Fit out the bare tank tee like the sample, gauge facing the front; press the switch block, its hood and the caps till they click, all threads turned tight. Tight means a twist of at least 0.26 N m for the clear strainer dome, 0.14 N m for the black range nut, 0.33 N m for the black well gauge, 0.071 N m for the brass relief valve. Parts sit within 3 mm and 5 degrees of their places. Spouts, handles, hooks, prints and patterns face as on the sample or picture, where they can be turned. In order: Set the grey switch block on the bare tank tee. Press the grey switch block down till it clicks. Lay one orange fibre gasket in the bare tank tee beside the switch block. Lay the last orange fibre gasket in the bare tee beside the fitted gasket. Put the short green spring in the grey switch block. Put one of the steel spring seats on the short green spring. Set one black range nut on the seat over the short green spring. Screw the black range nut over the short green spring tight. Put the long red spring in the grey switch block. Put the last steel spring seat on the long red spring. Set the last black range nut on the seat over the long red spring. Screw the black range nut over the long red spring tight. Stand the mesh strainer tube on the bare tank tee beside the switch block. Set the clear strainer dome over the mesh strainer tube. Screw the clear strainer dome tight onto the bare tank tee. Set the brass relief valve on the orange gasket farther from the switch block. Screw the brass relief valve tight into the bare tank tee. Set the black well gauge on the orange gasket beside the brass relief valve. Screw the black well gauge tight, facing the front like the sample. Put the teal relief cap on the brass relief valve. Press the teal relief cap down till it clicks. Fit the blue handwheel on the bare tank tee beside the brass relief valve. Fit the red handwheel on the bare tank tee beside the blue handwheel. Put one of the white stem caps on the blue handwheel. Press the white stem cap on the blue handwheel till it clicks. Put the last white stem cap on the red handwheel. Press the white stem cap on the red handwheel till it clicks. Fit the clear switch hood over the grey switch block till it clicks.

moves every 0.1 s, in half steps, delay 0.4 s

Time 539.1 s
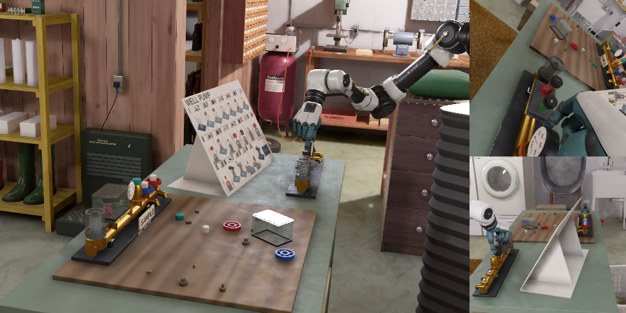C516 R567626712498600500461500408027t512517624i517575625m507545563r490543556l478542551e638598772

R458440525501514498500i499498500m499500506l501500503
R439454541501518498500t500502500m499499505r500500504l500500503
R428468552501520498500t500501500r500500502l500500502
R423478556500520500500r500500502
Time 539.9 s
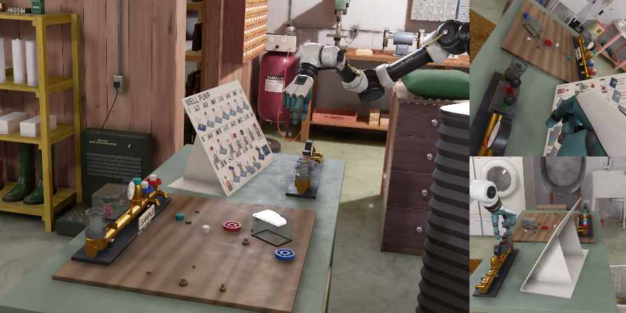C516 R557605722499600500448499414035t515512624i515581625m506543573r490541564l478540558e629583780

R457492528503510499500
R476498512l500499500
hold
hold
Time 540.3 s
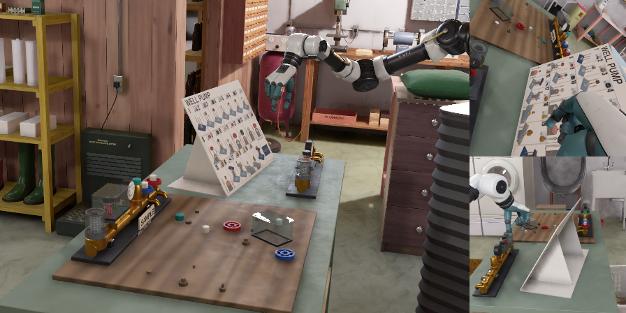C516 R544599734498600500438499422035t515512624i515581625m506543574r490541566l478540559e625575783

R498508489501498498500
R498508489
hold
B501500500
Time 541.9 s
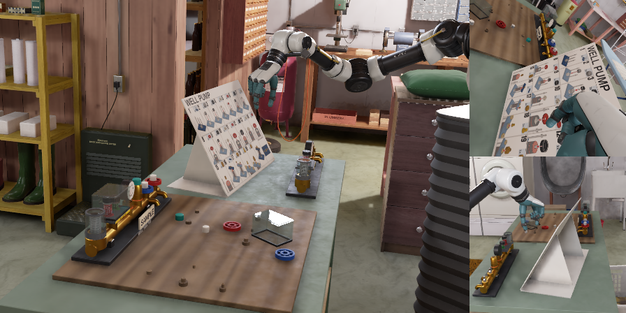C516 R529596724498600500432499426035t515512624i515581625m506543574r490540566l478539559e616574767

R449540493 B552522504
R424544509501504498500 B553520500
R427536512500508504500 B551518498
R446500511497510514500 B552518498
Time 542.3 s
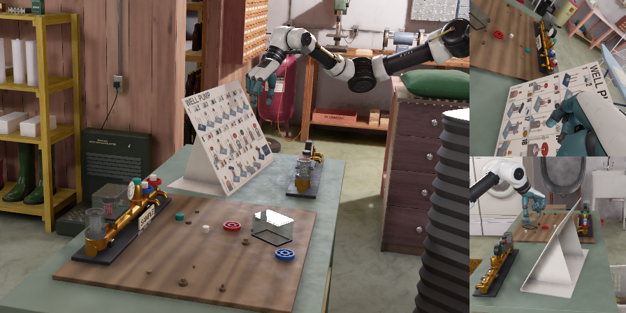C516 R527592711497600501432498426035t515512624i515581625m506543574r490540566l478539559e607575749

R472492500 B551519499
B551520499
R487508506499502502500 B554522498
R500494523 B558523497
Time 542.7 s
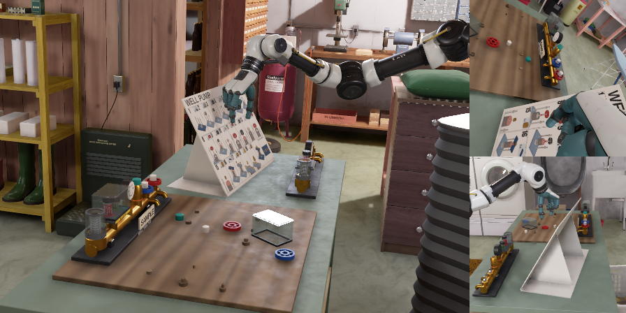C516 R511599687502600502434503425035t515512624i515581625m506543574r490540566l478539559e593575719

R522484519497498501500 B553521500
R531486519 B548519501
R525494512 B545518501
R517500507501500498500 B543516501
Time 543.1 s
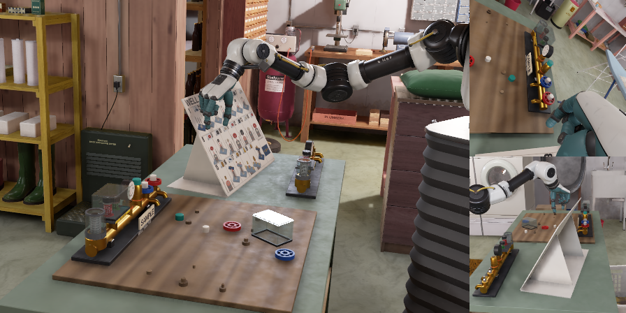C516 R494599663498600501432499427035t515512624i515581625m506543574r490540566l478539559e584574704

B542516501
R500504494 B539515501
B537514501
B534513501
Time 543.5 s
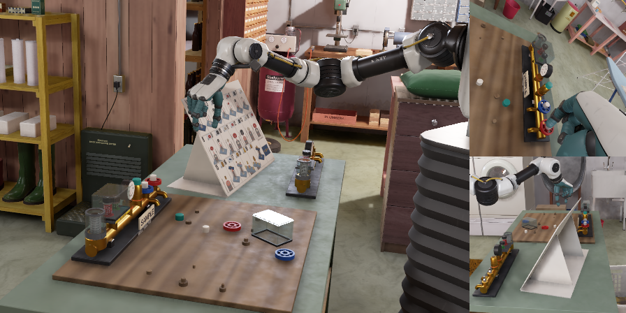C516 R486596641497600500433498426035t515512624i515581625m506543574r490540566l478539559e575569691

B529511500
B525510500
B520508500
B516506500
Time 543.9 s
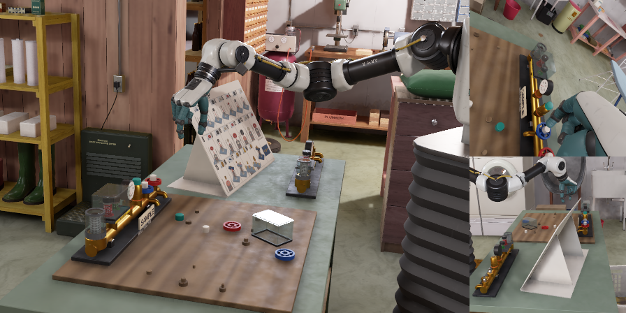C516 R477596624499600501433499426035t515512624i515581625m506543574r490540566l478539559e566569674

B512504500
B507503500
hold
hold
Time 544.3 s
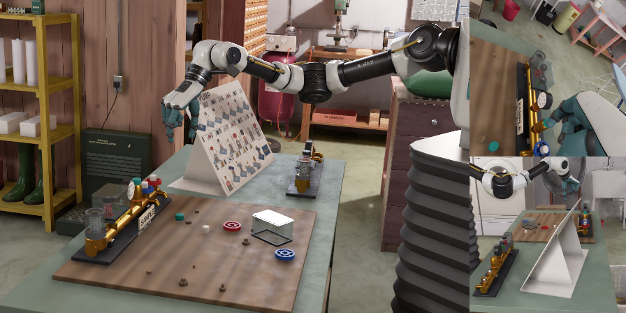C516 R472596614498600501433499426035t515512624i515581625m506543574r490540566l478539559e561569663

hold
hold
hold
R502504494t500501500i500499500
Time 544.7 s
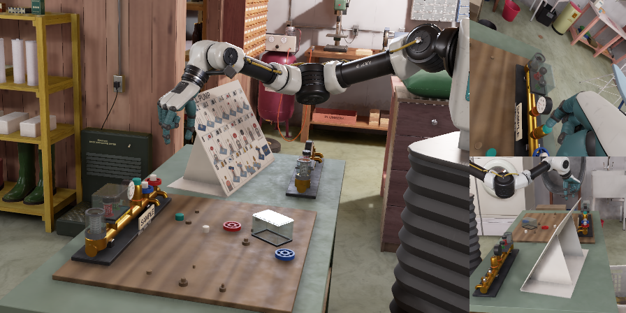C516 R471596611498600501433499426035t515512624i515581625m506543574r490540566l478539559e559569660

R507520481t500512500i500488500
R514544469t501511499i501489499r500500499
R514574469t500503500i500497500r500499500
R509596478501500498500t500502500i500497500
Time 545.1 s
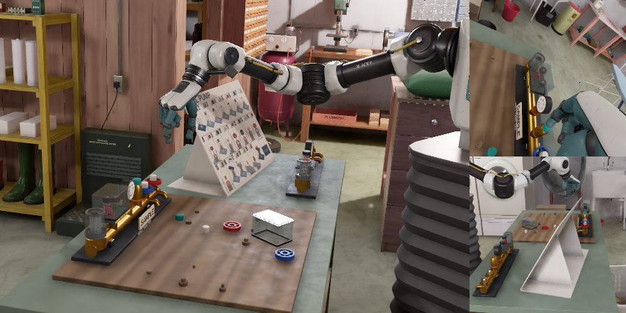C516 R471596612498600500433499426035t515512624i515581625m506543574r490540566l478539559e559569659

R504610489499502497500
R504612495t500503500
R503612499t500505499i500494499r500501500
R503606499500500500500t501520495i502480494m500500498r500501498l501501498
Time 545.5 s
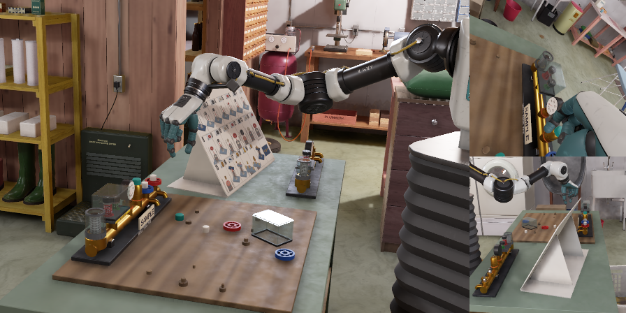C516 R473607607498600501433499426023t515520624i516573625m506543574r490540566l478539559e561575657

R503590499t500505499i500495499m500501500r500501499l501500500
R503568499t501513497i501488497m500501498r500500498l500501499
R503536499t499490503i498512503m500500502r500500501l500500501
R503514499l500500501
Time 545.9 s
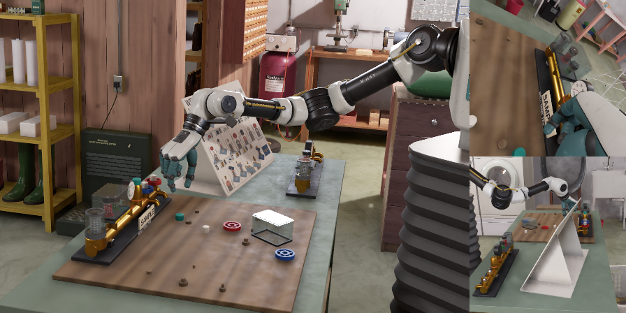C516 R473629606500600500432500426016t515524624i516568625m506543574r490540566l478539559e564585651

Rm500500502
hold
hold
hold
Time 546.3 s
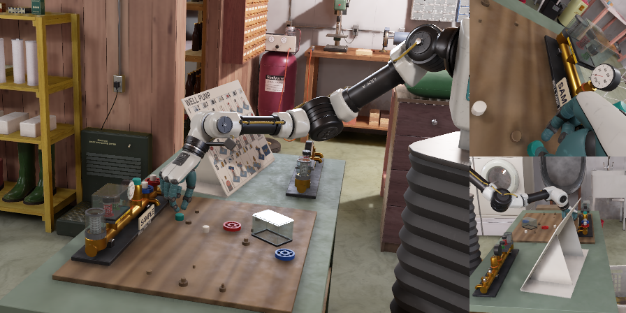C516 R473641606500600500432500426006t515531623i516562624m506543573r490540565l479539559e566590645

hold
R503498503
R504496506
R503496503
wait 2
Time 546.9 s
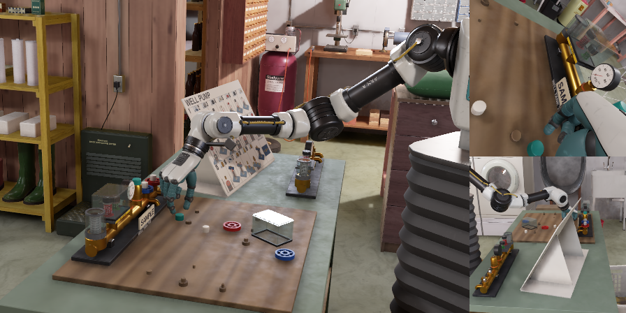C516 R473641606500600500432500426017t514524624i515569625m506544574r490540566l479539559e566590645

R503500499
hold
R503506499
R501518498
R501526498
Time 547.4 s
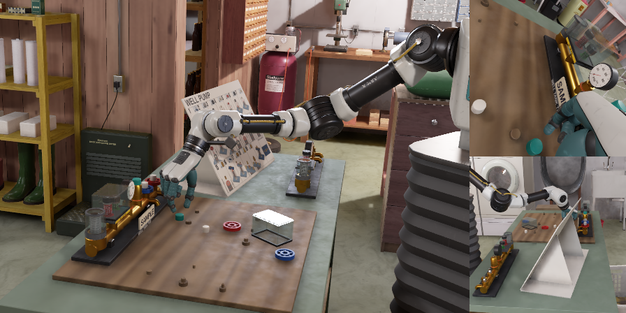C516 R473640606500600500432500426017t514524624i515569625m506544574r490540566l479539559e566590646

R501526498
R503522497
R503512497
hold
hold
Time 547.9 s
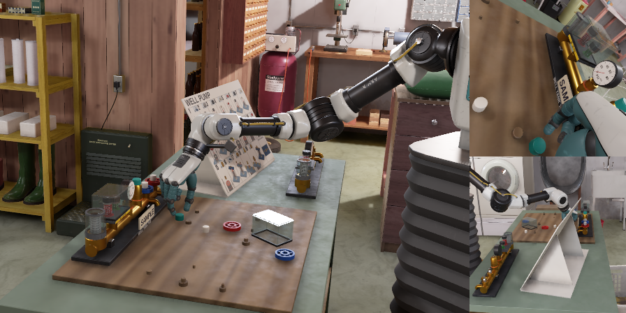C516 R473643606500600500432500426017t514524624i515569625m506544574r490540566l479539559e566591645

Rt500506500i500496500
R500500500
Rt500506500i500496500
Rt500505500i500496500
Rt500504500i500496500
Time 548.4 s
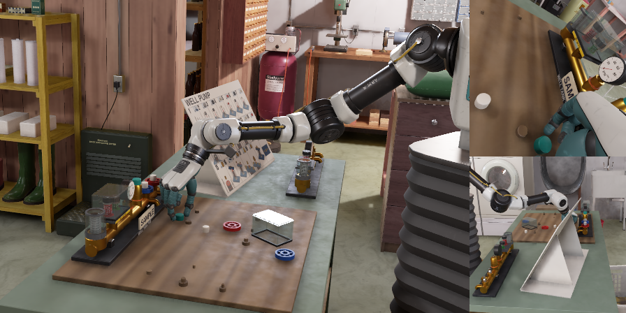C516 R473646606500600500432500426017t514524624i515569625m506544574r490540566l479539559e566592644

Rt500501500i500499500
Rt501506498i501494498m500500499r500500499l500500499
R503498499t502513496i502488496m500500497r500500497l501500497
R503488499t502517494i502484495
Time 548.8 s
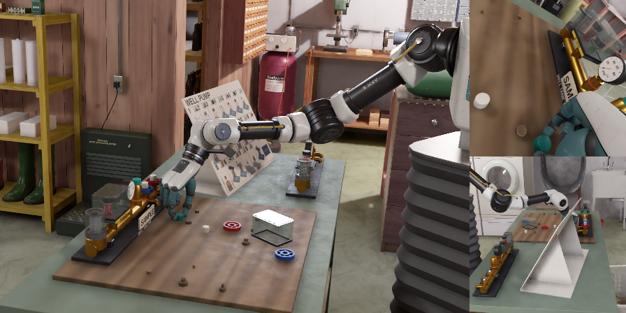C516 R473646606500600500432500426009t515530625i515566625m506544574r490540566l479539559e566591643

R502472501i502485495m500500497r500500497l501501497
R502454501i503484495m500500497r500500497l501500498
R503438499i503484495m500500497l500500498
R503420499t501510497i502489497m500500497r500500497l500500498
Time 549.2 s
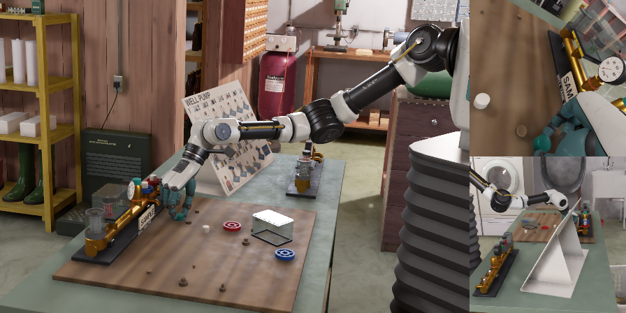C516 R473645606500600500432500426007t515532624i515564625m506544573r490540565l479539558e566591643

R503406499t500506498i500493498m500500497l500500498
R503398499m500500497r500501497l500501498
R507398498t501507498m500500497
R523408492501504498500r500501498l500501499
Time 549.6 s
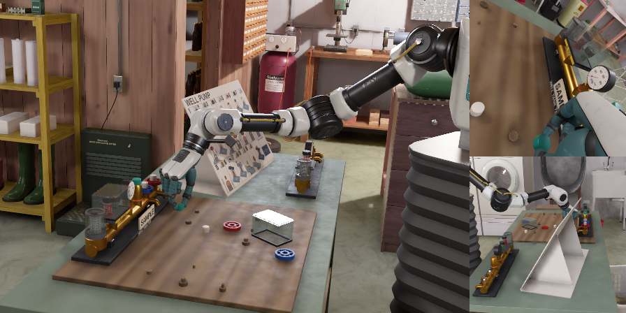C516 R473639606500600500432500426006t515533624i516564625m506544570r490540562l479540555e565589647

R542422486501508498500m500501498r500501499l500501499
R552448482500510500500
R549470485t501509498i501492498r500501499
R532490489500504500500t501511497i501490497m500500499
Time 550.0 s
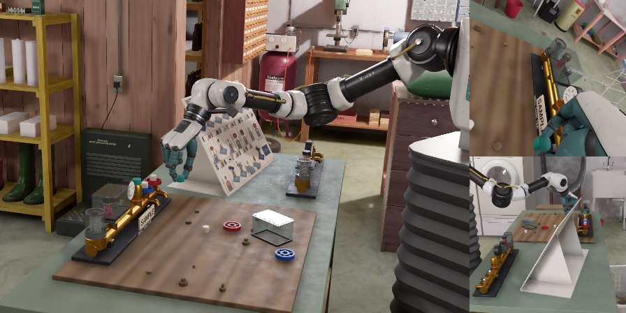C516 R473617606500600500432500427007t515532624i515564625m506544566r490541558l479540553e563581654

R513498494t501512497i502488497r499501499
hold
Rt501507498i501493498l500501499
hold
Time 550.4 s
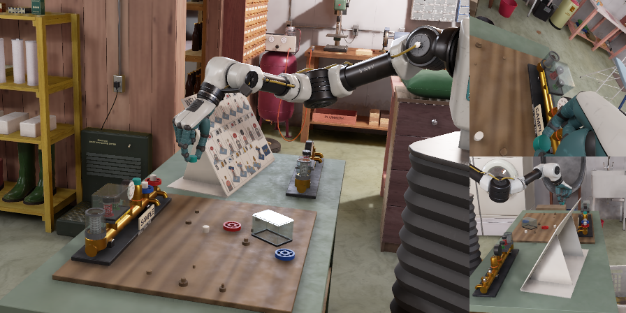C516 R482605603500600501428500430007t515532624i515564625m506545564r490542557l478541552e565572665

hold
Rl501499501
B496500493
B490499482
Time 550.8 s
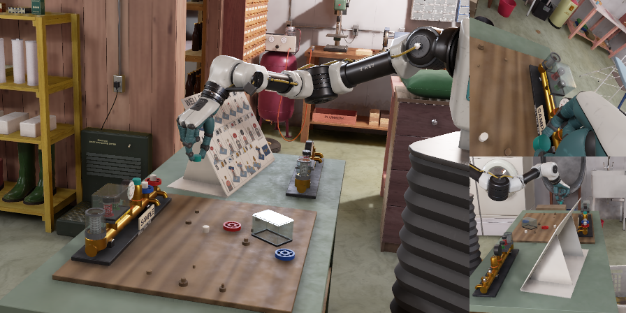C516 R483605603500600501428500431007t515532624i515564625m506545563r489543556l478542551e565571666

B482498469
B475498457
B469498446
B465498438
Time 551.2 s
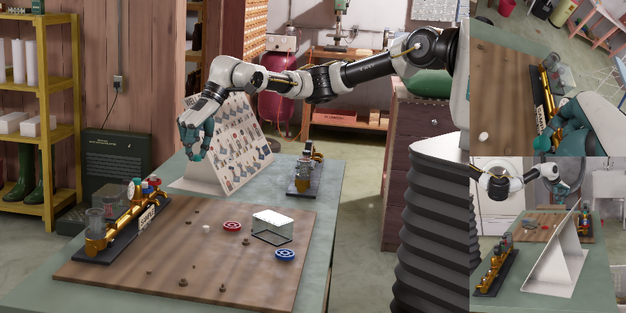C516 R483605604500600501427501431007t515532624i515564625m506545563r489543556l478541551e566571667

B462498432
B459498427
B458498426
B458498426
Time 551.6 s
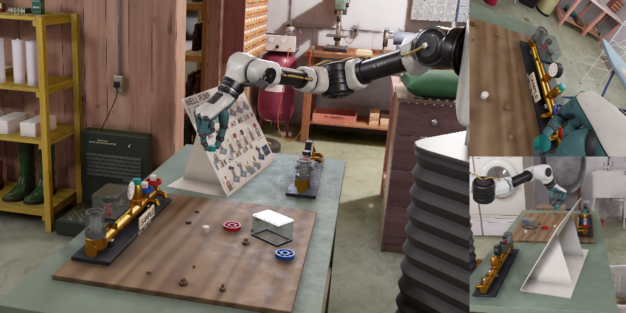C516 R494605633500600501419501441007t515532624i515564625m506545563r489543556l478541552e584569686

B459498428
B463498434
B467498441
B473498451
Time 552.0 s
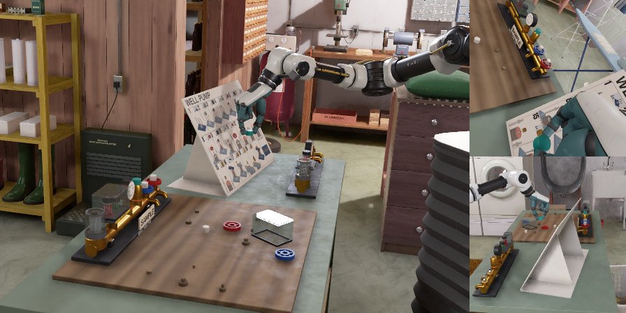C516 R521605679500600500408500460007t515532624i515564625m506545563r489543556l478541552e620571710

B479499462
B486499474
B493499486
hold
